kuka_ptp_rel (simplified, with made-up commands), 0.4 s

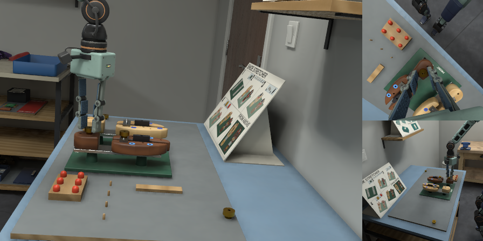R joints -53 34 -30 115 27 38 127, 415 207 930, 0 0 -100, -85 52 0, 32. Torso joints 413. Base. Camera 546 -853 1229, 9 96 -25, 99 -7 10

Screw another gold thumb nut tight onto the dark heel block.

PTP_REL {A1 10.21, A2 -2.28, A3 12.54, A4 -0.02, A5 -11.57, A6 -2.01, A7 -41.77}
